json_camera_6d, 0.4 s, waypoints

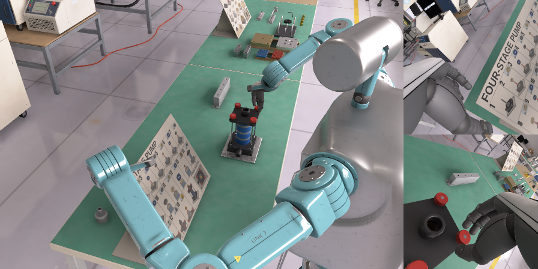R 221 -113 1423, 0 79 61, -12 -61 79, 28, tips 15 25 124, 24 69 126, 6 68 125. L -214 147 910, 11 73 67, 61 48 -62, 44, tips 15 -6 124, 15 -87 125, 6 -44 74. Base. Camera 1783, 0 -79 -62
{"right": {"position": [0.221, -0.113, 1.423], "rotation": [-0.993, 0.076, -0.095, -0.121, -0.606, 0.786], "gripper": 0.028, "thumb": [0.015, 0.025, 0.124], "index": [0.024, 0.069, 0.126], "middle": [0.006, 0.068, 0.125]}, "left": {"position": [-0.214, 0.147, 0.910], "rotation": [0.782, -0.482, 0.395, 0.613, 0.485, -0.624], "gripper": 0.044, "thumb": [0.015, -0.006, 0.124], "index": [0.015, -0.087, 0.125], "middle": [0.006, -0.044, 0.074]}, "base": [0.000, 0.000, 0.000]}

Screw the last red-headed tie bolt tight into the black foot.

{"right": {"position": [0.222, -0.114, 1.423], "rotation": [-0.538, 0.514, -0.668, -0.843, -0.330, 0.425], "gripper": 0.030, "thumb": [0.015, 0.024, 0.124], "index": [0.024, 0.069, 0.126], "middle": [0.006, 0.069, 0.125]}, "left": {"position": [-0.214, 0.145, 0.909], "rotation": [0.782, -0.481, 0.396, 0.614, 0.486, -0.622], "gripper": 0.044, "thumb": [0.015, -0.006, 0.124], "index": [0.015, -0.087, 0.125], "middle": [0.006, -0.043, 0.074]}, "base": [0.000, 0.000, 0.000]}
